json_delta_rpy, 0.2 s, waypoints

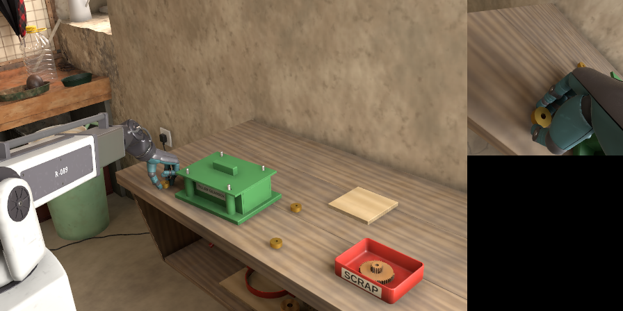R 706 265 16, 1 0 -100, 99 -12 1, 21, tips 15 28 121, 23 65 123, 6 64 122, -8 30 75, -17 31 66. Base. Camera -258 -791 743, 70 57 -42, 60 -79 -7

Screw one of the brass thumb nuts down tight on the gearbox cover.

{"arm": {"position": {"x": 0.5, "y": 0.6, "z": 1.8}, "grip": 0.06, "thumb": {"thumb_x": 2.9, "thumb_y": 22.3, "thumb_z": -7.7}, "index": {"index_x": -1.8, "index_y": -13.2, "index_z": -3.1}, "middle": {"middle_x": -0.3, "middle_y": -10.1, "middle_z": -4.4}, "ring": {"ring_x": 0.0, "ring_y": -0.8, "ring_z": -3.2}, "little": {"little_x": 1.0, "little_y": -1.0, "little_z": -4.0}}}
